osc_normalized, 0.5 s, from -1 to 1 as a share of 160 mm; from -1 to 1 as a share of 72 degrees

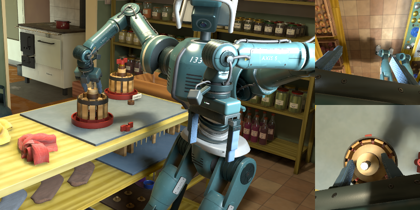R 179 -542 967, -41 -29 -87, -58 81 0, 62. L 410 429 1100, 0 0 -100, 0 -100 0, 110. Base. Camera 1024 998 1446, -60 -75 -29, -79 61 6

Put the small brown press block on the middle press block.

[0.041, 0.030, 0.077, -0.003, -0.007, -0.014, -0.13, 0.000, 0.000, 0.000, 0.000, 0.000, 0.000, -1.00, 0.000, 0.000, 0.000]
